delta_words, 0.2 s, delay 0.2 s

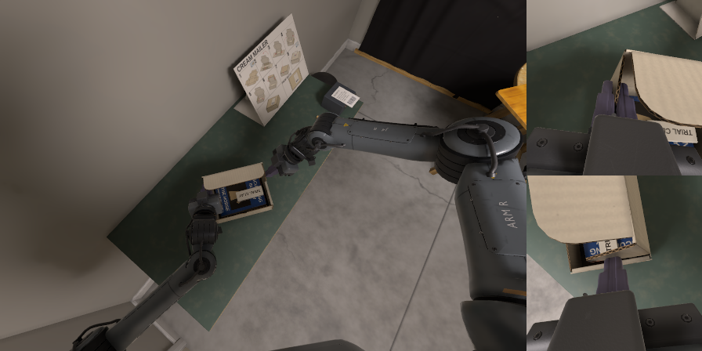R 22 721 299, -53 84 -14, -25 0 97, 0. L -200 722 242, -18 57 80, 98 0 22, 7. Base. Head -8 68. Camera 885, 0 93 37, 100 0 0

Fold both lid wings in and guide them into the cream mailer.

R left 3 down 5 near 8 tipaway 0 open 1 L right 5 down 5 near 6 tipaway 4 ccw 3 close 7 B500500500
